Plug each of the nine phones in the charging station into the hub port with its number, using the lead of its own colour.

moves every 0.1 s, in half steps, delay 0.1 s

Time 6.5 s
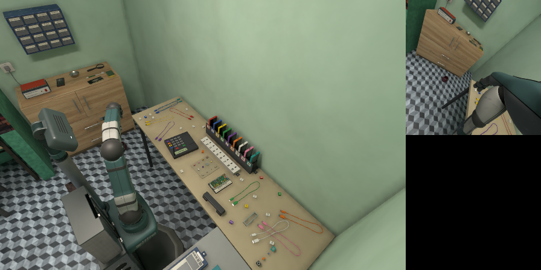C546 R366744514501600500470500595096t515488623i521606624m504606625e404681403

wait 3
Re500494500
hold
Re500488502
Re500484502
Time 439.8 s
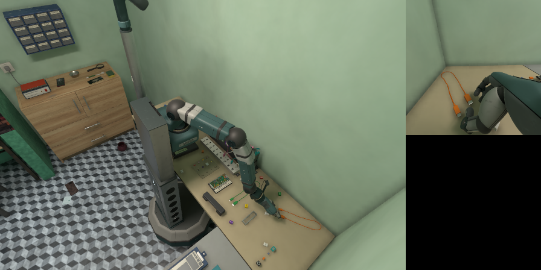C546 R614799390564574519529500404019t517523606i517570608m506544574e542680423

hold
hold
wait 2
R512502497491490511500
R523506494484478524500
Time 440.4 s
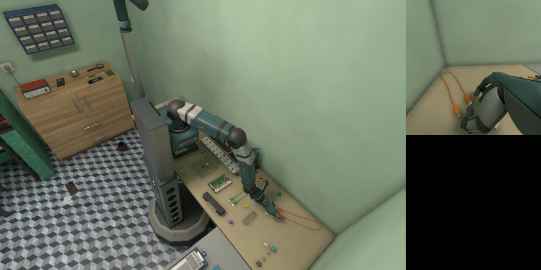C546 R614799390563575519530500404018t517524606i517570608m506544574e542680423

R533510490477470533500
R539512490474462537500
R541512490474458539500
R541512488474456539500
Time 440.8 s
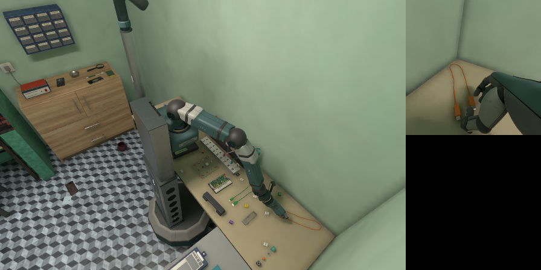C546 R621802387537591517553494416018t517524606i517570608m506544574e543682424

R539510488477458535500
R533512490481462528500
R522518496488474519500
R510526495493486511500
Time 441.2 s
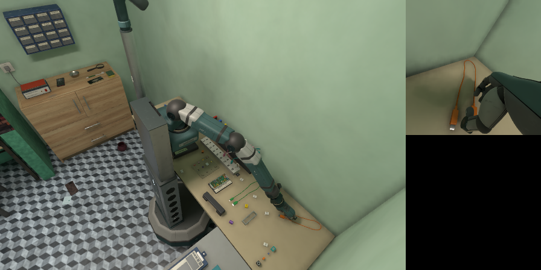C546 R628805385510599510577499436018t517524606i517570608m506544574e543692427

R498522484498498502500
R489514471502508498500
R484506463504512498500
R482502464502512498500
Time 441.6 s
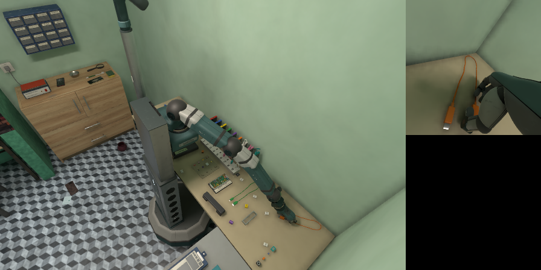C546 R627809380507599509577500436018t517524606i517570608m506544574e540701427

R487484471502508498500
R490470483502508496500
R490468501505514489500
R484474518510524479500
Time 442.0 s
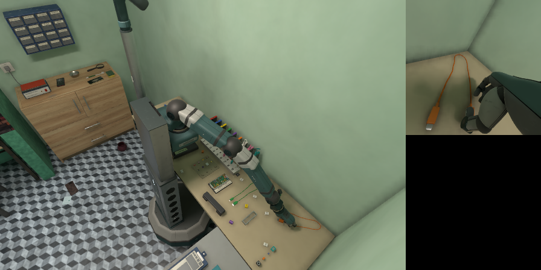C546 R624806376511599510572499430018t517524606i517570608m506544574e540697423

R479482528515532470500
R474490535520538462500
R472494537524538459500
R472496535524536459500
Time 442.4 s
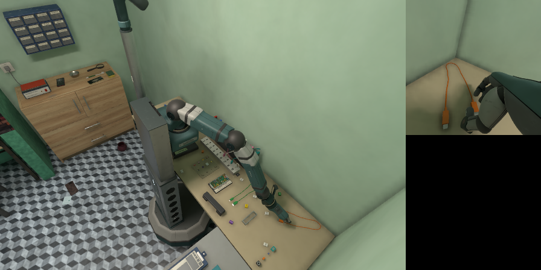C546 R620802382538591516551494414018t517524606i517570608m506544574e541684423

R475496533524532459500
R477496533522528463500
R482498524517518472500
R490498515512512481500
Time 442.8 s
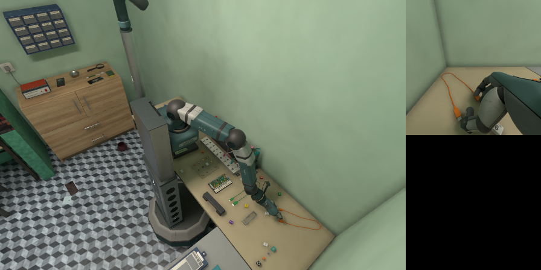C546 R616800389566573518529497404018t517524606i517570608m506544574e542683424

R497500510507506489500
R499500506504502496500
hold
hold
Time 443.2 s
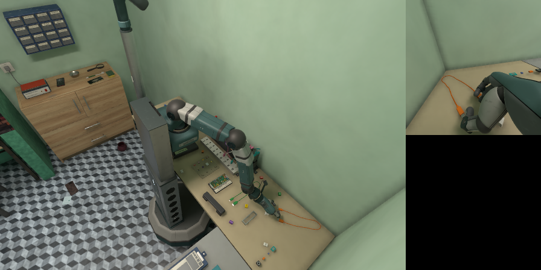C546 R615800391572567518525500403018t517524606i517570608m506544574e542684424

R500500500500500500500
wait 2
R521514508502498496500
R542528516503498492500
R542534516503498490500
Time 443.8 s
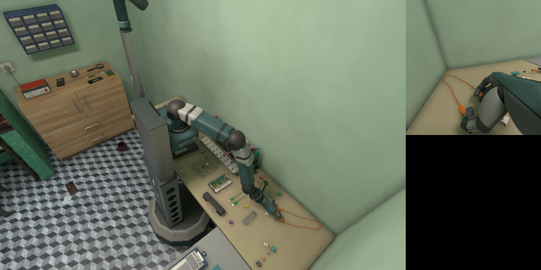C546 R618802392573565519525500403018t517524606i517570608m506544574e543686425

R533532513501498492500
R517530508
R504524502
R500514500
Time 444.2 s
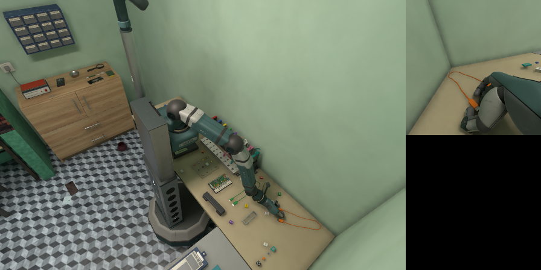C546 R624808394576562521526500404018t517524606i517570608m506544574e542698429

hold
hold
R500502500t500504500i500495500
hold
R500502500i500495500
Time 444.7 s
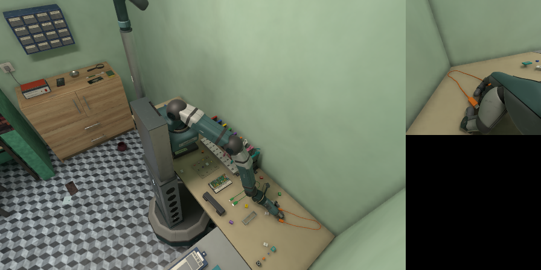C546 R624809394576562520526500404017t517525606i517569608m506544574e542700429

Rt501502500i501495500
Rt501502500i501495500
Rt500502500i500495500
Rt500503500i501495500
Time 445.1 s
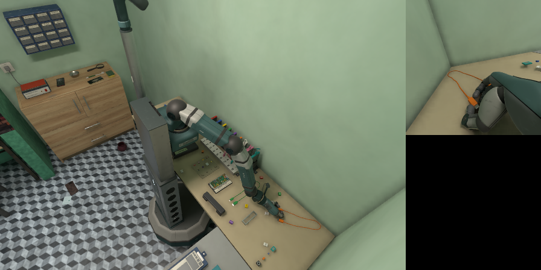C546 R624809394576562520526500404009t518529607i518563608m506544573e542700429

Rt500503500i501495500
Rt500504500i501494500
Rt500502500i500497500
Rt501505497i501494496m501500499
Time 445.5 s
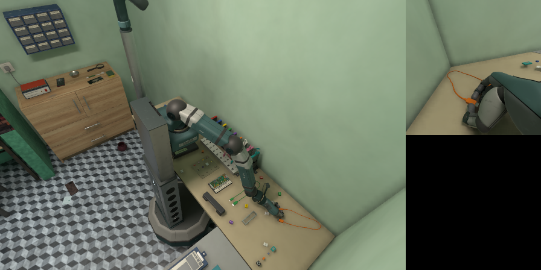C546 R624809394576562520526500404004t518532607i519558609m506543573e542700429

Rt501511494i502489492m501500497
Rt502516491i503485489
R500504502m500500497
Rt502517491i504483489m500500497
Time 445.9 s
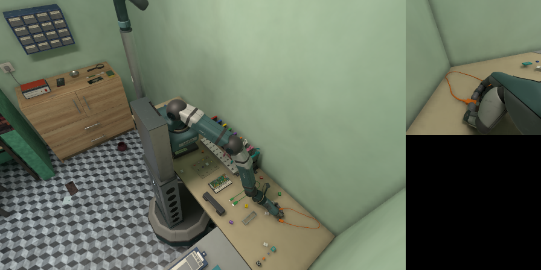C546 R624809394576562520526499404001t518534606i519557608m506544571e542700429

R500504502500500502500m500500497
R498502500495494513500m500500497
R494502497491488527500m500500497
R491502495490484535500t502515492i504484490m500500497
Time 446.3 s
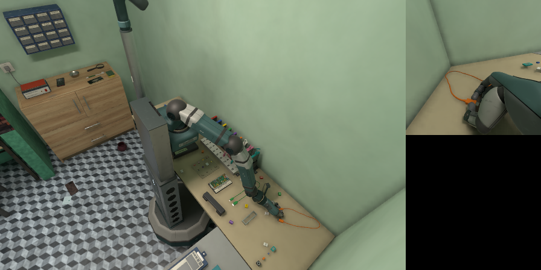C546 R624809394573565521528499404001t518534606i518557608m506544568e542699428

R491500495488480537500t501516491i504484489m500500497
R491500495484476536500i503485490m500500497
R493502495481472532500i503484489
R496502496481470530500t501517490i504483489m500501498
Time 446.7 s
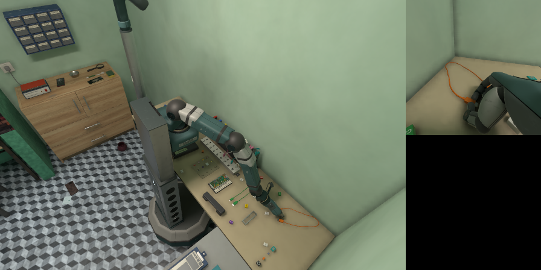C546 R621810393547586522545499411001t519534606i519556608m506544564e543690427

R496502496483470530500t500517490
R496502498487474526500
R496504498490480517500
R498506498495488509500
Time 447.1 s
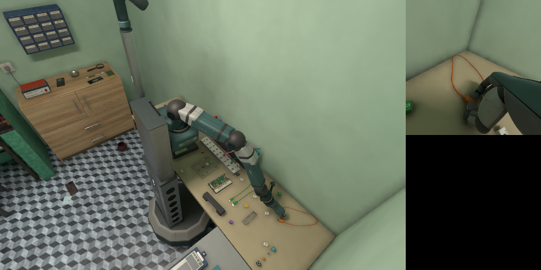C546 R619810392526595519561499421002t519534606i518556608m506545563e543688426

R498508500498496504500
hold
hold
R500502500t500509496i502491495
R500498500t501500500i500499500
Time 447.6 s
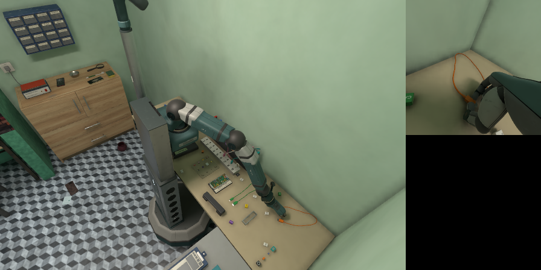C546 R619810391521596518565500424002t519534606i518556608m506545563e543688426

R502498500t500498500i500502500
R504498502t500496500i499504500
R506500503
R507500505
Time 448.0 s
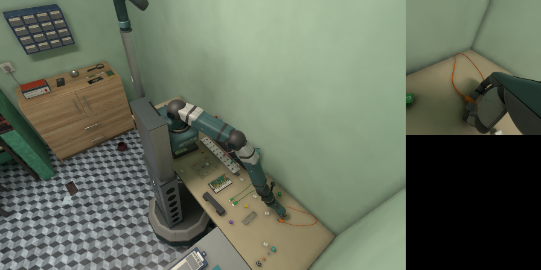C546 R619810391521596518565500424005t519532607i518558608m506545563e543688427

Rt499502500i500502500m500499505
Rm500498507
Rm500498507
Rm500500505
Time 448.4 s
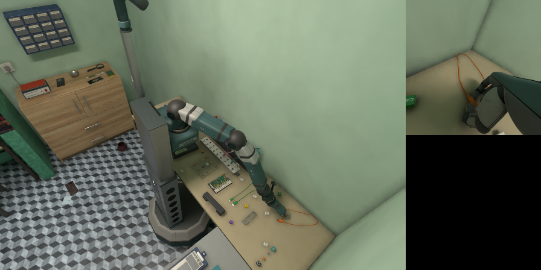C546 R620810392521596518565500424006t519531607i518561608m506544567e544688427

hold
Rt499505500i500494500m500501504
R500504500
R500508500t499501500i500499499
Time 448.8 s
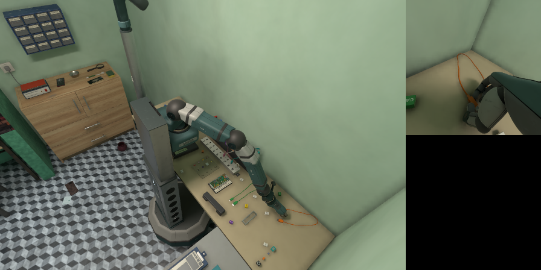C546 R620810392521596518565500424004t518533607i518561609m506544572e544688427

Rt501505497i501495496m500500499
R498508502t502512493i503489492m500500497
Rt502516491i503484490
Rm500500497
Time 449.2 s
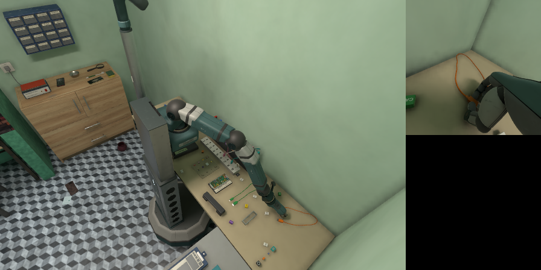C546 R620810392521596518565500424001t518535605i519559607m506544572e543689427

Rt502515492i501484491m500500497
R500506500m500500497
R500506500m500500497
hold
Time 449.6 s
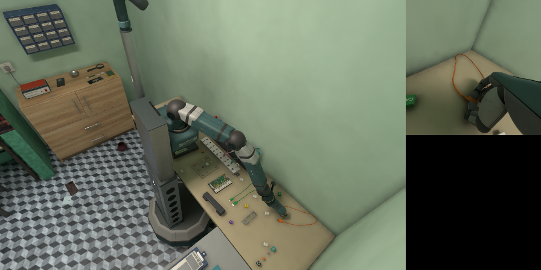C546 R620810392521596518565500424000t518536606i520558608m506544568e543689427

Rt503516491m500500497
hold
Rm500500497
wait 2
R498498500m500501499
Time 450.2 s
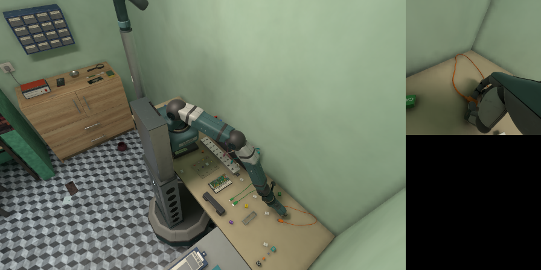C546 R620810392521596518565500424001t518536606i520558608m506544564e543689427

R498488500
R500480500500500500500
R500478500
R500486500
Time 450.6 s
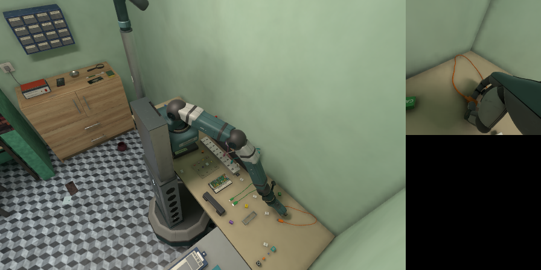C546 R620808392521596518565500424001t518536606i519558608m506545563e544686427

hold
hold
R502490500
R502480498498498500500
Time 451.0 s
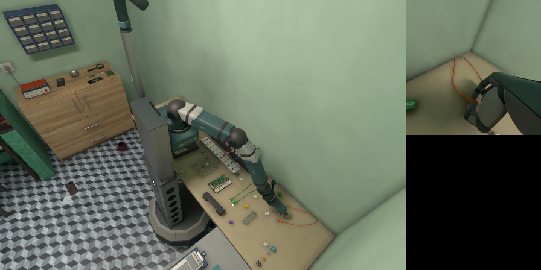C546 R620807392521596518565500424001t518536606i519558608m506545563e544684427

R504474496498498502500
R505472493
R507468493
R507466493498498502500
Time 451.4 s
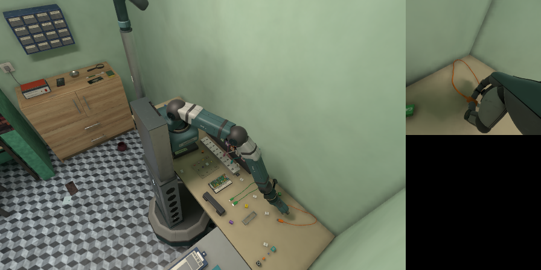C546 R621801391520596517566500425001t518535606i519558608m506545563e544680426

R509452489
R509436487498496502500
R510420485496496502500
R514412482498496504500
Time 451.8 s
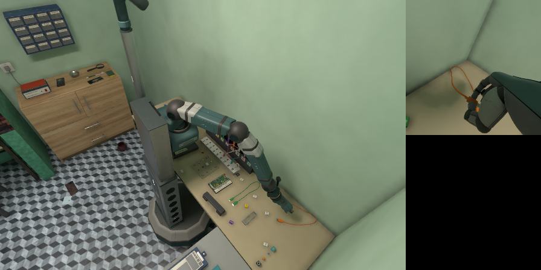C546 R623789388518597516567500426001t518535606i519558608m506545563e543668426

R516410480498498504500
R514410480498498502500
R512402481496496502500
R510394479496496504500
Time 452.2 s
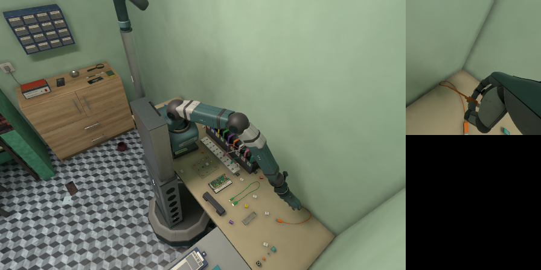C546 R625772384516598515568500427001t518535606i519558608m506545563e541658426

R508390479
R506388481498498502500
R502386482498498502500
R500386484
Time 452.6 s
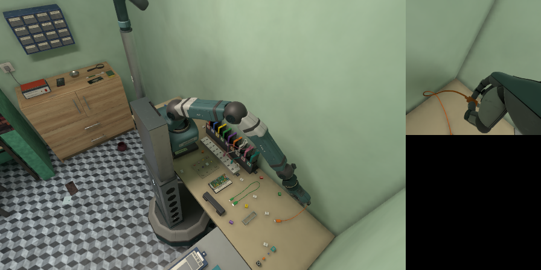C546 R627748380514598513570500429001t518535606i519558608m506545563e537644428

R499388486500500502500t504516490
R495392488
R491396495
R486402503
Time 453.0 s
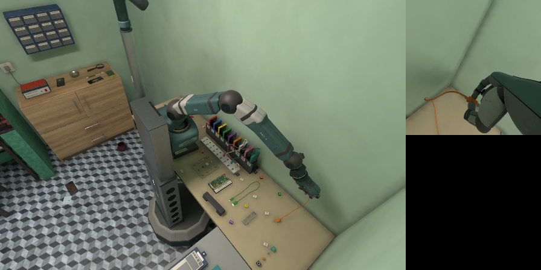C546 R626723377513598513570500429001t519536606i519558608m506545563e531631430

R483410512500498500500
R482418516
R484424518
R484428518500498500500
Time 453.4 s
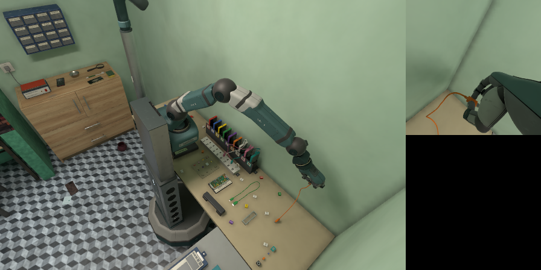C546 R623703379513598512570500429001t520535606i519558608m506545563e524620434

R481436528
R478446539500496502500
R477460549500494502500
R477472553500494500500
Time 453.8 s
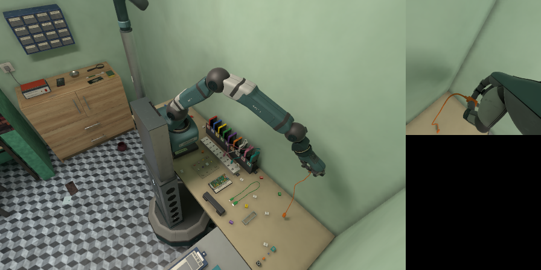C546 R619689384512598512572500430001t520535606i519558608m506545563e517612440

R479480552500494500500
R481484550500494500500
R483488546502494502500
R484492544502496502500
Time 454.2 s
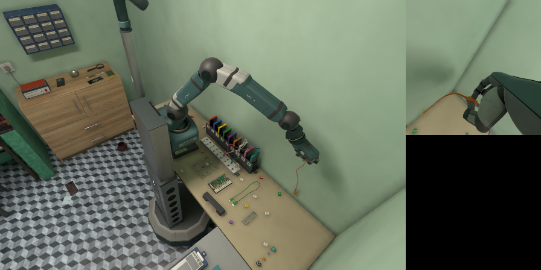C546 R614684396512599512575499434001t520535606i519558608m506545563e510605446

R487500546500494500500
R487506546500494500500
R488506543500494500500
R492508539500494502500
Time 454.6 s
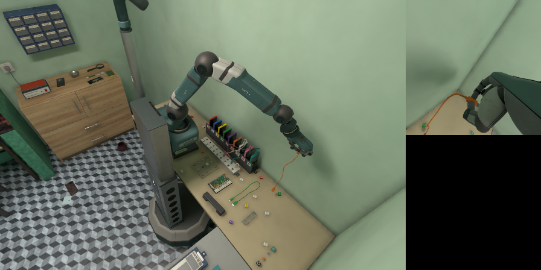C546 R611684405511598513577500437001t520535606i519558608m506545563e506602450

R495506529
R496506521502498500500
R498504516500498500500
R497502514500498500500
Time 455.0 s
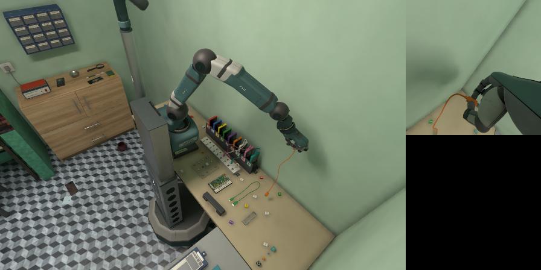C546 R609685412510598514579500439001t520535606i519558608m506545563e504601453

R497504512500498500500
R497504510
hold
hold
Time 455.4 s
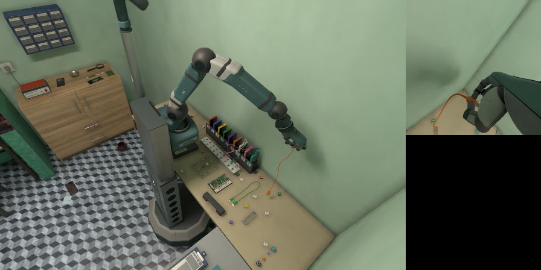C546 R608686414510598514580500440001t520535606i519558608m506545563e503600454

hold
hold
hold
hold
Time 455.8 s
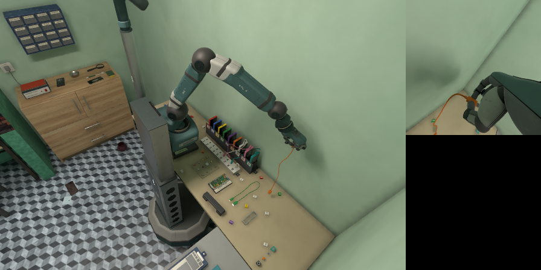C546 R608686414510598514580500440001t520535606i519558608m506545563e503600454

hold
hold
hold
hold
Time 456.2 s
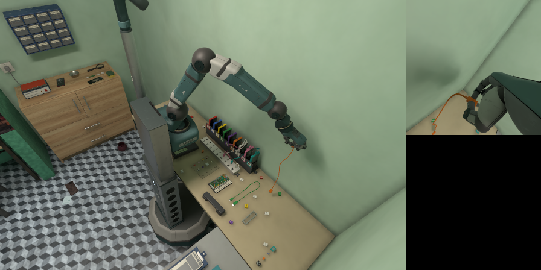C546 R608686414510598514580500440001t520535606i519558608m506545563e503600454

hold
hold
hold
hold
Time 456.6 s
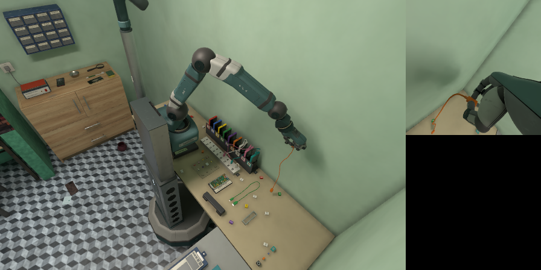C546 R608686414510598514580500440001t520535606i519558608m506545563e503600454

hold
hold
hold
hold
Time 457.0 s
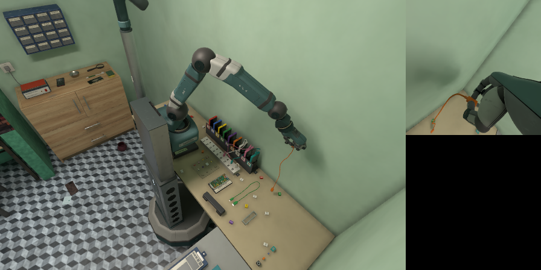C546 R608686414510598514580500440001t520535606i519558608m506545563e503600454

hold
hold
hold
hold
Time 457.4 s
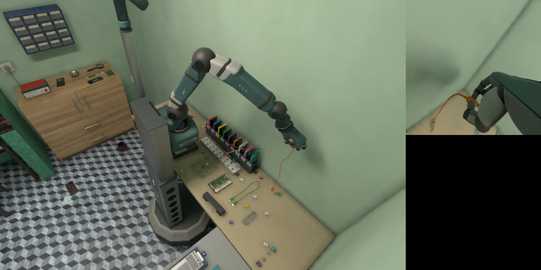C546 R608686414510598514580500440001t520535606i519558608m506545563e503600454

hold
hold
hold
Rt501516491
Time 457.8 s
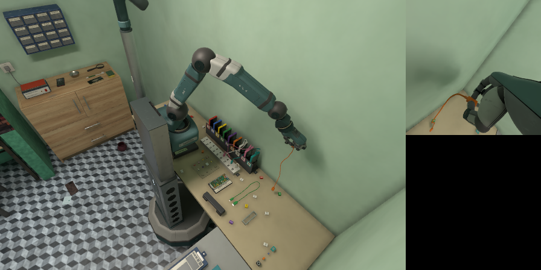C546 R608686414510598514580500440001t520535606i519558608m506545563e503600454

hold
hold
hold
hold
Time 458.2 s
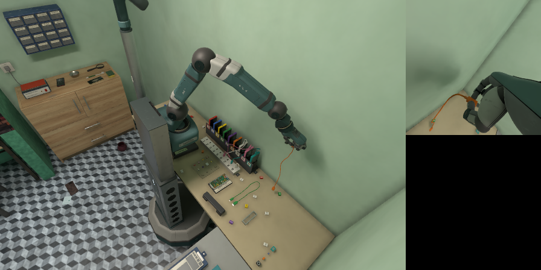C546 R608686414510598514580500440001t520535606i519558608m506545563e503600454

hold
hold
hold
hold
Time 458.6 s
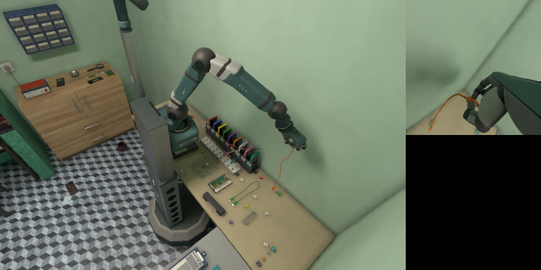C546 R608686414510598514580500440001t520535606i519558608m506545563e503600454

hold
hold
hold
hold
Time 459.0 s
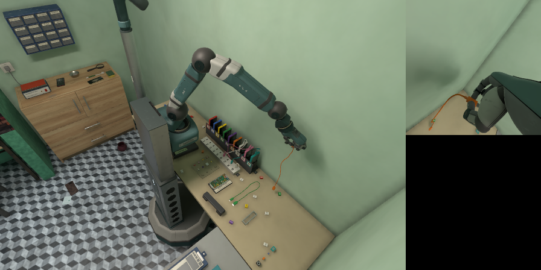C546 R608686414510598514580500440001t520535606i519558608m506545563e503600454

hold
hold
hold
hold
hold
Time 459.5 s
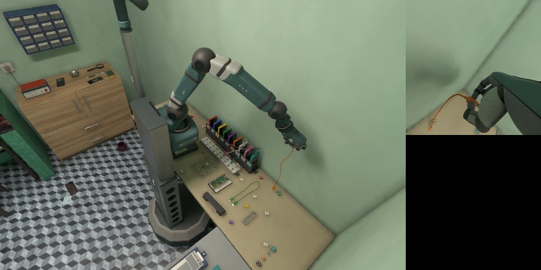C546 R608686414510598514580500440001t520535606i519558608m506545563e503600454

hold
hold
R502514498
R503528494
R503534492
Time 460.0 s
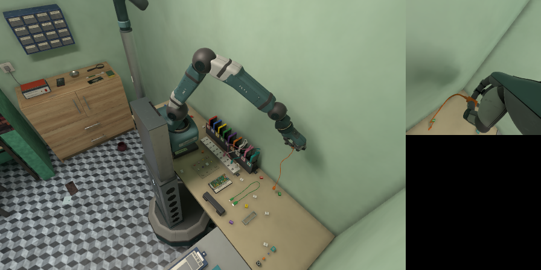C546 R609688414510598514580500440001t520535606i519558608m506545563e504600453

R501534492
R495532492500502500500
R491528489500504498500
R484528484500504500500
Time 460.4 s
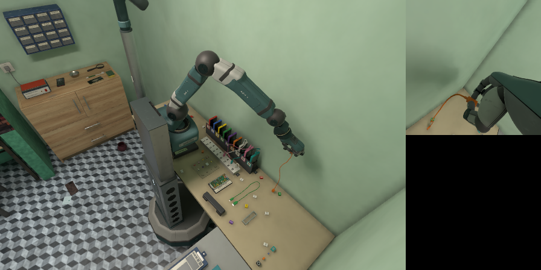C546 R608696412511598514579500439001t520535606i519558608m506545563e507602451

R480532480500504500500
R477534476500506500500
R473536475500508500500
R471538473500508500500
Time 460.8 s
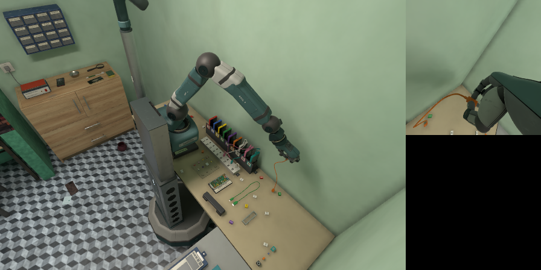C546 R604703408511598513577500436001t520535606i519558608m506545563e508603450

R469540471500506500500
R469542469498506500500
R466546465498508502500
R461550458498508502500
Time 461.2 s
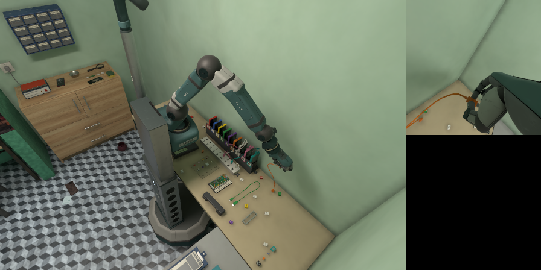C546 R597712402512599512574500432001t520535606i519558608m506545563e508604447

R457556452496508502500
R454560446496508502500
R452562443496508504500
R452564441496508504500
